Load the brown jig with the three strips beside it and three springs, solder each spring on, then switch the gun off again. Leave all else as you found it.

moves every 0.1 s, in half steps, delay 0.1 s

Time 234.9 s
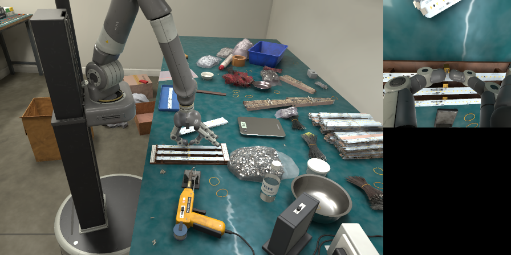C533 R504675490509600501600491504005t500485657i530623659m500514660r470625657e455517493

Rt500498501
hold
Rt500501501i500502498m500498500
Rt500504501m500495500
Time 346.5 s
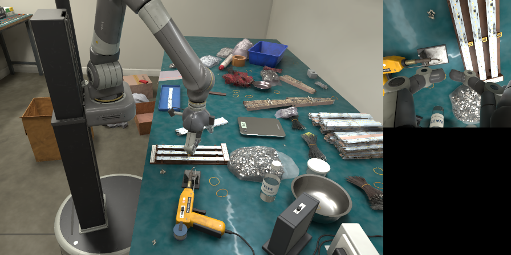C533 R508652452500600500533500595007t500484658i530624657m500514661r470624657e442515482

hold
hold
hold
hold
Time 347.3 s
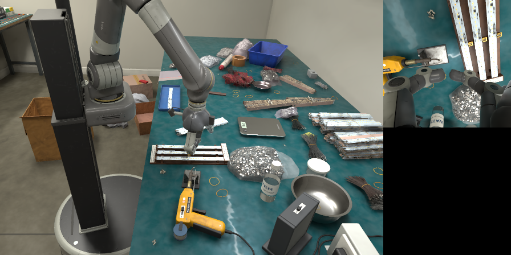C533 R508652452500600500533500595007t500484658i530624657m500514661r470624657e442515482

hold
hold
hold
hold
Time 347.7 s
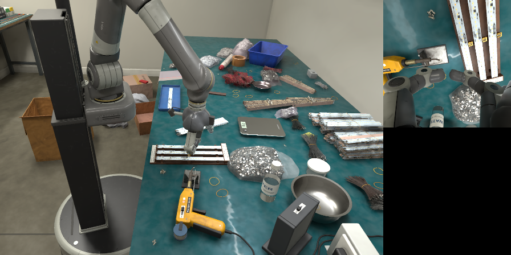C533 R508652452500600500533500595007t500484658i530624657m500514661r470624657e442515482

hold
hold
hold
hold
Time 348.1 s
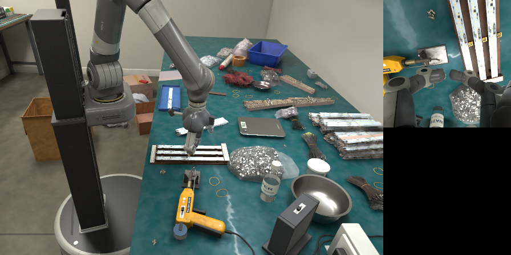C533 R508652452500600500533500595007t500484658i530624657m500514661r470624657e442515482

hold
hold
hold
hold
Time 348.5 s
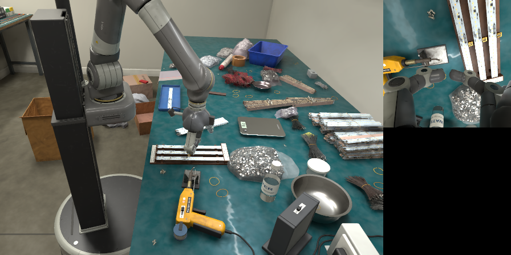C533 R508652452500600500533500595007t500484658i530624657m500514661r470624657e442515482

hold
hold
hold
hold
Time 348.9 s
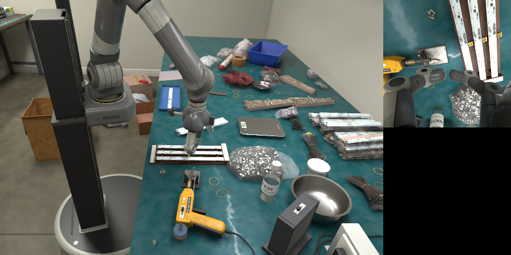C533 R508652452500600500533500595007t500484658i530624657m500514661r470624657e442515482

hold
hold
hold
hold
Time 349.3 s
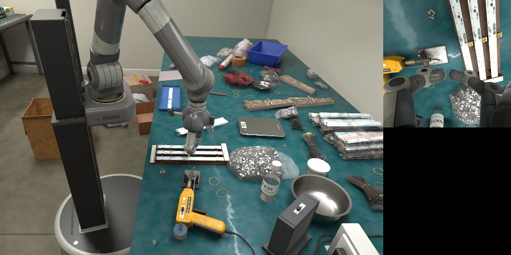C533 R508652452500600500533500595007t500484658i530624657m500514661r470624657e442515482

hold
hold
hold
hold
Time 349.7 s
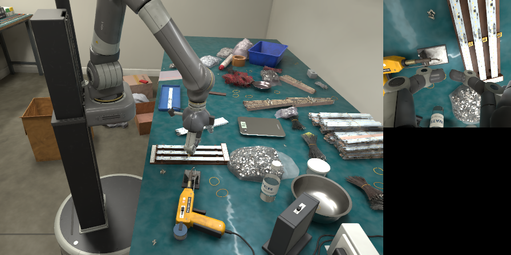C533 R508652452500600500533500595007t500484658i530624657m500514661r470624657e442515482

hold
hold
hold
hold
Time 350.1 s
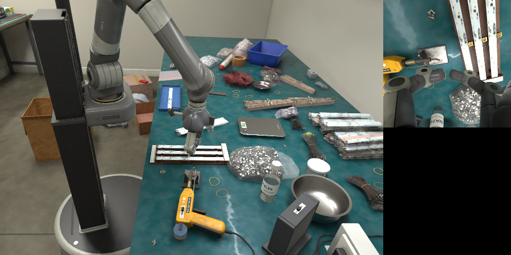C533 R508652452500600500533500595007t500484658i530624657m500514661r470624657e442515482

hold
hold
hold
hold
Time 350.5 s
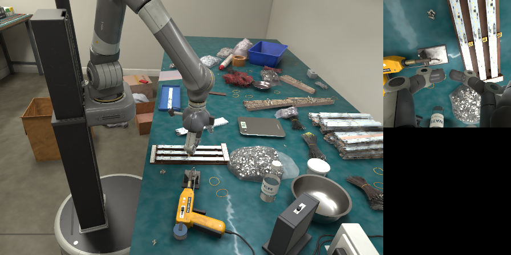C533 R508652452500600500533500595007t500484658i530624657m500514661r470624657e442515482

hold
hold
hold
hold
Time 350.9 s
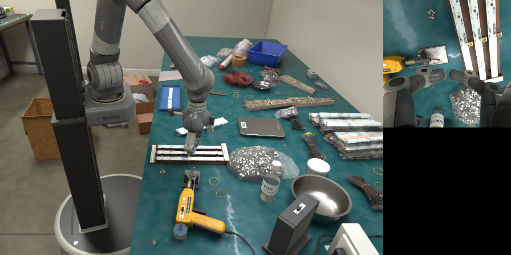C533 R508652452500600500533500595007t500484658i530624657m500514661r470624657e442515482

hold
hold
hold
hold
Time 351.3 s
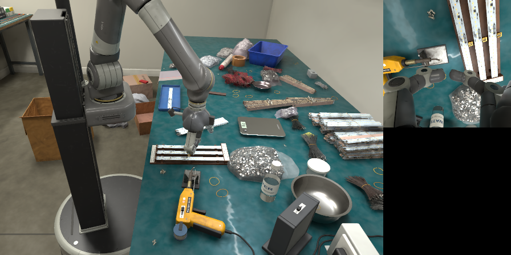C533 R508652452500600500533500595007t500484658i530624657m500514661r470624657e442515482

hold
hold
hold
hold
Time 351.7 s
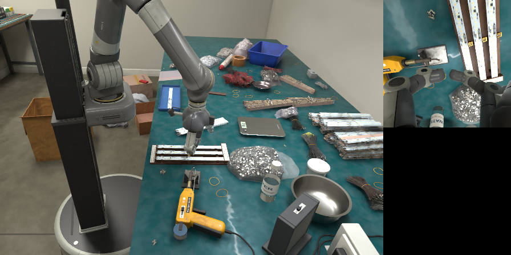C533 R508652452500600500533500595007t500484658i530624657m500514661r470624657e442515482

hold
hold
hold
hold
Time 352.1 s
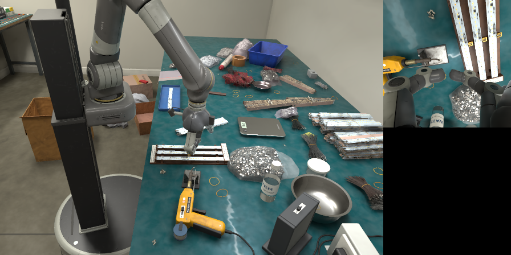C533 R508652452500600500533500595007t500484658i530624657m500514661r470624657e442515482

hold
hold
hold
hold
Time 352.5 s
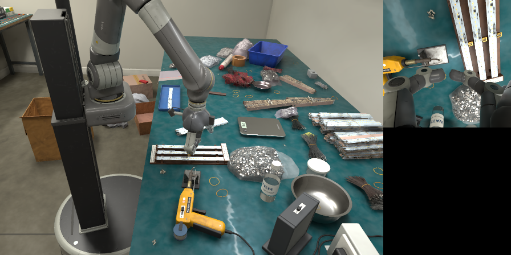C533 R508652452500600500533500595007t500484658i530624657m500514661r470624657e442515482

hold
hold
hold
R506500465
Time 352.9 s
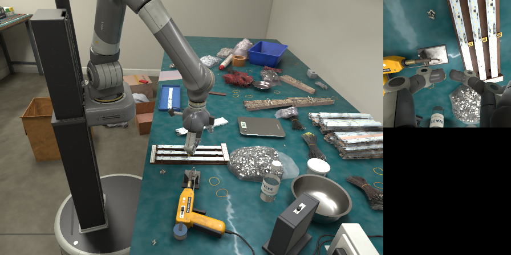C533 R508652452500600500533500595007t500484658i530624657m500514661r470624657e442515482

R512502427502500499500
R514504398504500500500
R518502385504500500500
R520502379504500500500
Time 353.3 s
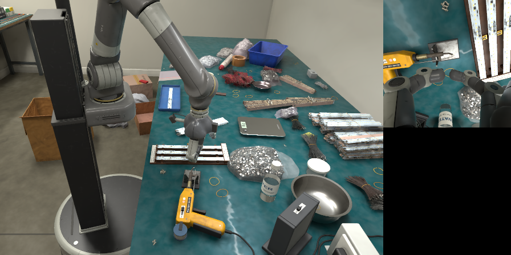C533 R511652435500600502533498595007t500484658i530625657m500514661r470624657e446521471

R518504376504500500500
R518504376503500498500
R517502378503500498500
R518502380
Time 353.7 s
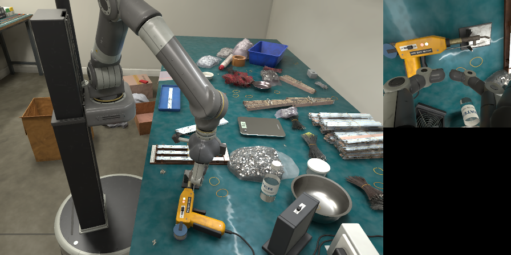C533 R515652408500600507532494594007t500484658i530625657m500514661r470624657e450533455

R519506386502502499500
R513518420
R507528455500500500500
R504518482
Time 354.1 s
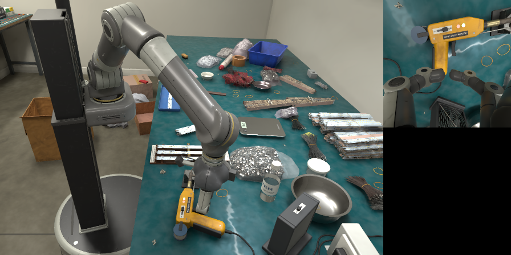C533 R518655387500600509533491594007t500484658i530625657m500514661r470624657e455546444

hold
R498500501
hold
R500500500
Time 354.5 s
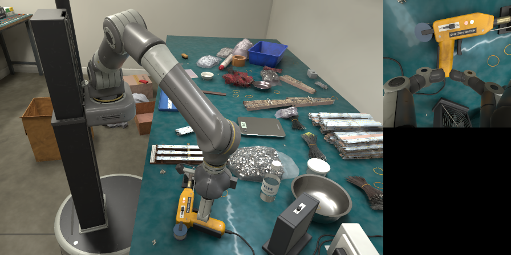C533 R518657386500600509533492594007t500484658i530625657m500514661r470624657e455546444

hold
Rt500498503i500499502m500502502
Rt500484514i500492507m500516512
Rt500460522i500480515m500544521
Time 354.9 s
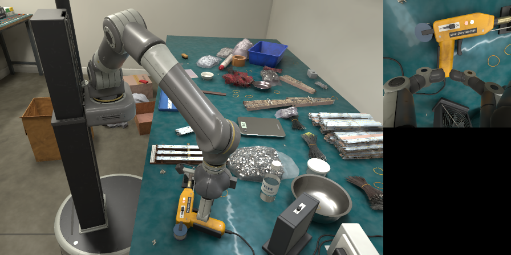C533 R518657386500600508533492594010t500483659i530624657m500515662r470624657e455546444

Rt500440517i500471518m500558516
Rt500443506i500474514m500553505
Rt500458497i500484508
Rm500519496
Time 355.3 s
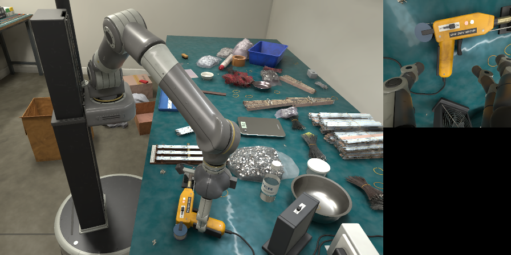C533 R518657386500600508533492594131t500423680i530594676m500577681r470624657e455546444

Rt500490497
hold
hold
hold
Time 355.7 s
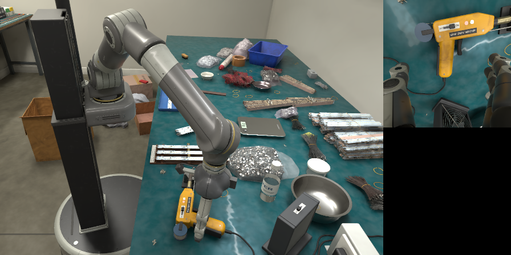C533 R518657386500600508533492594152t500408676i530591678m500590678r470624657e455546444

hold
hold
hold
hold
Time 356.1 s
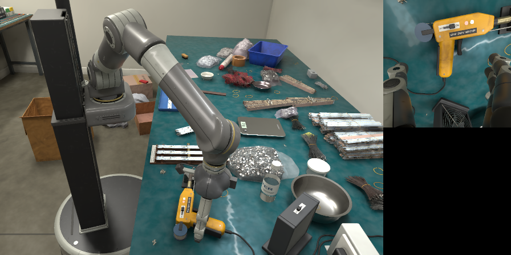C533 R518657386500600508533492594152t500407676i530591678m500590678r470624657e455546444

hold
hold
hold
hold
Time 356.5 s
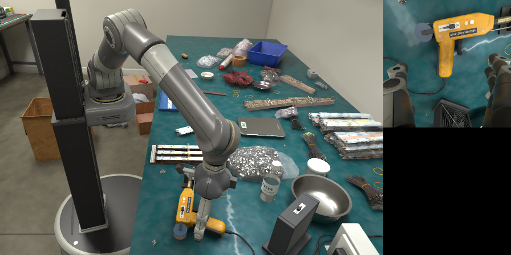C533 R518657386500600508533492594152t500407676i530591678m500590678r470624657e455546444

hold
hold
hold
hold
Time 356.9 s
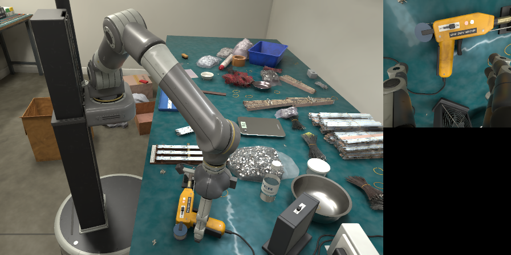C533 R518657386500600508533492594152t500407676i530591678m500590678r470624657e455546444

hold
hold
hold
hold
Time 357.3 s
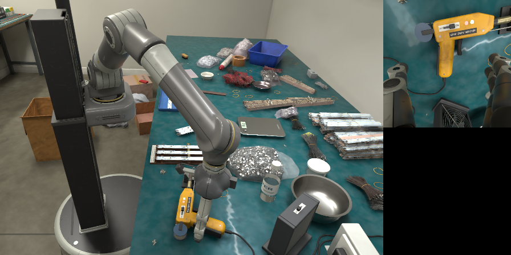C533 R518657386500600508533492594152t500407676i530591678m500590678r470624657e455546444

hold
hold
R500528500t500504500i500496500m500495500
R498554501t500512500i500488500m500488500e498522480
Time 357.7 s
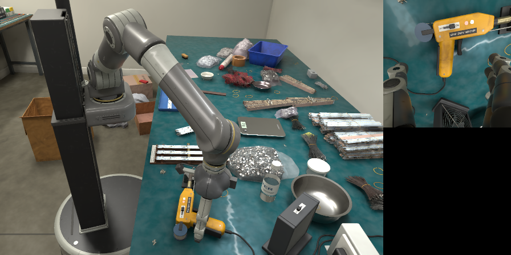C533 R518657386500600508533492594152t500408676i530591678m500590678r470624657e455547443

R497566499m500488500e500528479
R499560498t500510499i500490499m500489499
R501548502499500498500t500508499i500497499m500496499
R501534502i500496500m500497500
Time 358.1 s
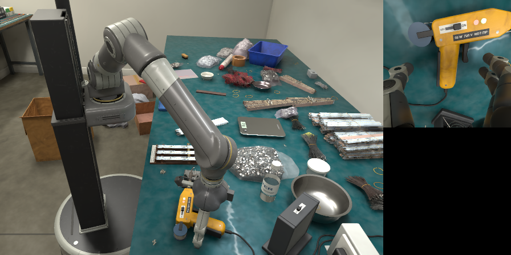C533 R518671386500600509533492594131t500421676i530576678m500575678r470624657e456553439

R498516501t500499500i500497500
Rt500501500
Rt500499500m500498500
Rt500502501i500498501m500497501r500496504
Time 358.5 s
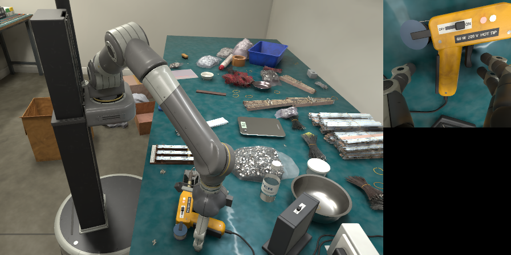C533 R518674386501600508533492594127t500423676i530573678m500573678r470624657e456554439

R500500500t500502501i500497501r500494505
Rt500502500i500500499m500501500r500501499
Rt500505499i500497499m500497499r500503497
Ri500497499
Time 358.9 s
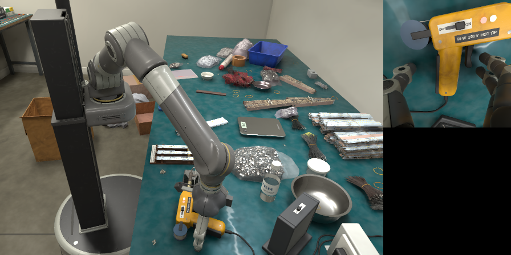C533 R518674386501600508533492594124t500425676i530571678m500572679r470622659e456554439

Rt500504500i500495500m500496500
Rt500503500i500494500m500495500
Rt500503500i500494500m500494500
Rt500503500i500494500m500495500
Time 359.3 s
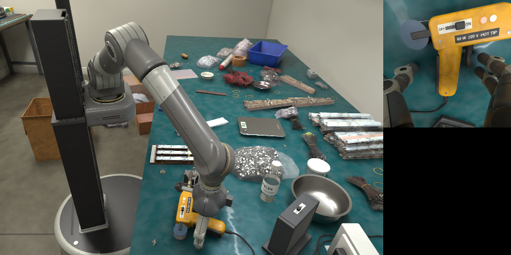C533 R518674386501600508533492594113t500429676i530565678m500566678r470624657e456554439

Rt500504500i500494500m500495500
Rt500504500i500494500m500494500
Rt500504500i500494500
Rt500504500i500494500m500494500
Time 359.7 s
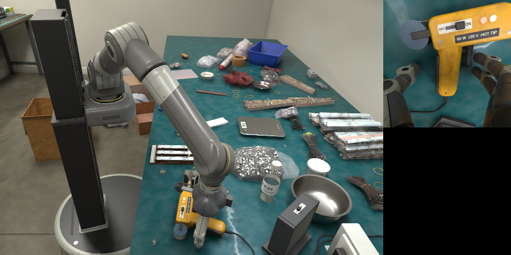C533 R518674386501600508533492594103t500433676i530558678m500559678r470624657e456554439

Rt500505500i500494500m500495500
Rt500505500i500494500m500495500
Rt500505500i500500501m500495500
Rt500505500m500495500
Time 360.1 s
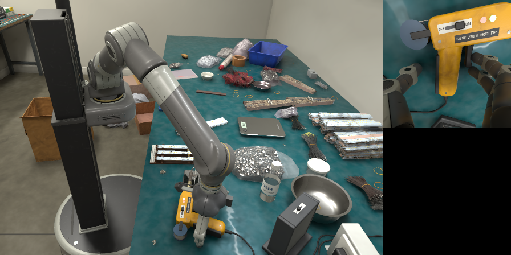C533 R518674386501600508533492594094t500437676i530554678m500554678r470624657e456554439

Rt500505500m500495500
Rt500505500m500495500
Rt500505500i500500499m500495500
Rt500505500m500495500
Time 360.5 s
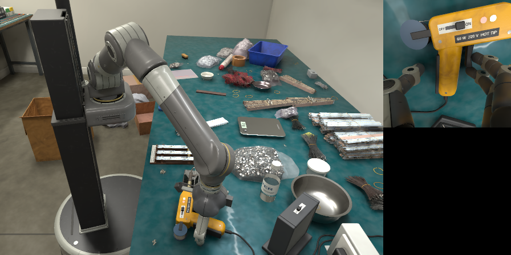C533 R518674386501600508533492594082t500443676i530556679m500548678r470624657e456554439

Rt500505500m500495500
Rt500505500m500495500
Rt500505500m500495500
Rt500505500m500495500
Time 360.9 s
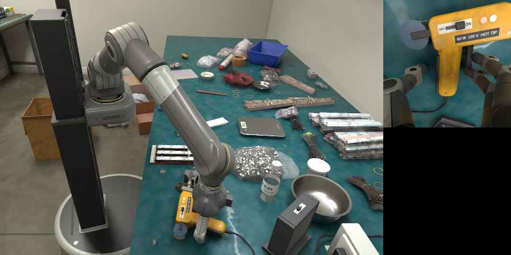C533 R518674386501600508533492594070t500448676i530556678m500542678r470624657e456554439

Rt500505500m500495500
Rt500505500m500495500
Rt500505500m500495500
Rt500505500m500495500
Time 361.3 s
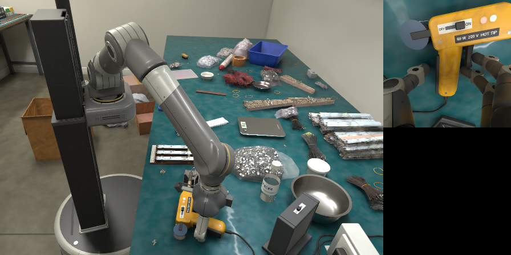C533 R518674386501600508533492594059t500454676i530556678m500536678r470624657e456554439

Rt500505500m500495500
Rt500505500m500495500
Rt500505500m500501500
Rt500505500m500501500
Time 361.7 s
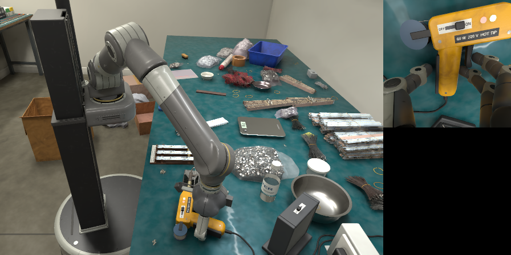C533 R518674386501600508533492594050t500459676i530556678m500532678r470624657e456554439

Rt500505500
Rt500505500
Rt500505500
Rt500505500
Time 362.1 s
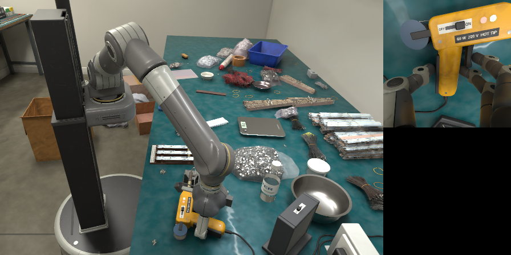C533 R518674386501600508533492594046t500464676i530556678m500534678r470624657e456554439

Rt500505500
Rt500501500i500499501
Rt500506498i500493500m500494498r500498502
Rt500515496i500486500m500487497r500494505
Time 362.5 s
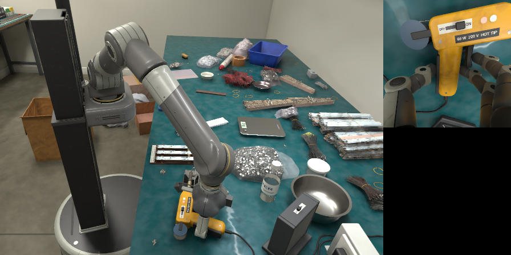C533 R518674386501600508533492594044t500467676i530556678m500534678r470624657e456554439

Rt500522492i500480498m500481495r500493506
Ri500483499r500492506
Rt500523492i500486498m500479494r500492506
Ri500489499m500478495r500492506
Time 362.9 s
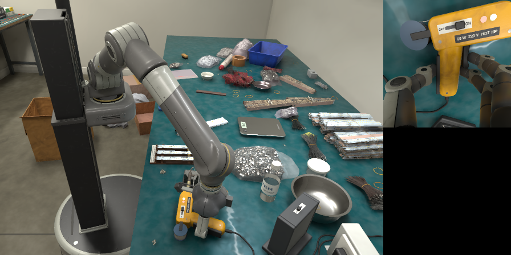C533 R518674386501600508533492594039t500470675i530546678m500533678r470616663e456554439

Rr500492505
Rm500478494r500492505
Rm500477494r500492505
Rr500492505
